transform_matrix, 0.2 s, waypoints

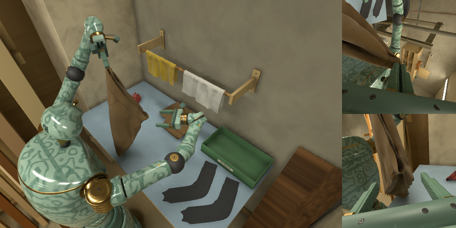R 516 -68 355, -57 81 -14, 82 57 0, 90. L 371 98 679, -31 -79 -53, -20 -49 85, 3. Base. Camera 29 -680 1158, 48 52 -70, 72 -70 -2
right matrix: -0.079 0.820 -0.567 0.516 0.112 0.572 0.813 -0.068 0.991 0.001 -0.137 0.355; gripper: 0.090
left matrix: 0.928 -0.201 -0.314 0.371 -0.373 -0.486 -0.790 0.098 0.007 0.850 -0.526 0.679; gripper: 0.003
base: 0.000 0.000 0.000

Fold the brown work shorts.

right matrix: -0.079 0.820 -0.567 0.515 0.112 0.572 0.813 -0.068 0.991 0.001 -0.137 0.355
left matrix: 0.928 -0.201 -0.314 0.371 -0.373 -0.484 -0.792 0.099 0.007 0.852 -0.524 0.680; gripper: 0.005
